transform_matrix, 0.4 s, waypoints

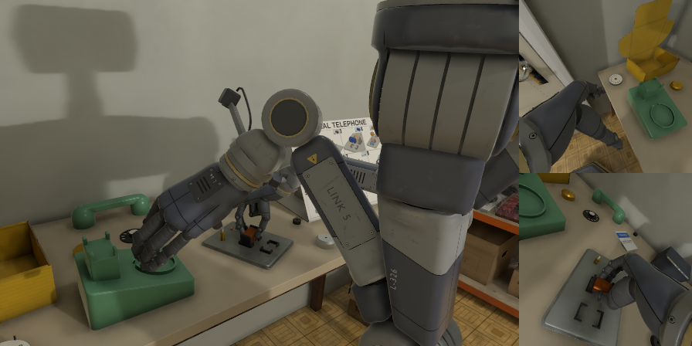R 586 59 41, -6 15 -99, 90 44 1, 23, tips 16 28 124, 25 66 125, 6 65 124, -10 43 56, -22 42 51. L 355 336 224, 46 -5 -88, 0 -100 6, 96, tips 15 12 123, 21 -106 124, 4 -106 125, -13 -107 122, -28 -104 102. Base. Camera -78 503 489, 77 -54 -34, -55 -83 5
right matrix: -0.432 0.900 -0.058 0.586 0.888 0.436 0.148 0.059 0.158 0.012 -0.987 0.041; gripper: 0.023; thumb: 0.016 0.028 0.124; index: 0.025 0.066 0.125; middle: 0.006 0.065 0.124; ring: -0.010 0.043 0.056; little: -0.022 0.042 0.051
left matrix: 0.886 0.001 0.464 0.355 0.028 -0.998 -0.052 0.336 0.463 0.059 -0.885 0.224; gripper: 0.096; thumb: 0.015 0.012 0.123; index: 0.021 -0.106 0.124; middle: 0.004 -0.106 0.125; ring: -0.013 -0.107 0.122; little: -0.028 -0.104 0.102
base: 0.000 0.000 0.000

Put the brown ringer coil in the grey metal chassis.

right matrix: -0.433 0.900 -0.057 0.586 0.887 0.436 0.150 0.059 0.159 0.014 -0.987 0.041; gripper: 0.027; thumb: 0.016 0.025 0.124; index: 0.024 0.069 0.125; middle: 0.006 0.069 0.125; ring: -0.011 0.042 0.056; little: -0.021 0.041 0.051
left matrix: 0.886 0.002 0.464 0.355 0.029 -0.998 -0.050 0.336 0.463 0.058 -0.884 0.224
